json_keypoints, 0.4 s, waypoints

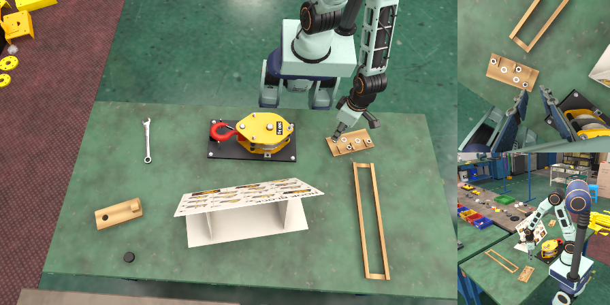R 339 107 118, 0 -1 -100, 82 -58 0, 31. Base. Camera 920 -227 1096, -44 -5 -90, -7 100 -2
{"arm": {"points": [339.3, 108.0, 237.8, 318.0, 122.0, 117.8, 359.6, 92.6, 117.8]}, "base": [0.0, 0.0, 0.000]}

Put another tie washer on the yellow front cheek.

{"arm": {"points": [307.9, 158.7, 187.8, 285.1, 172.2, 68.0, 328.9, 146.1, 67.6]}, "base": [0.0, -0.1, 0.000]}
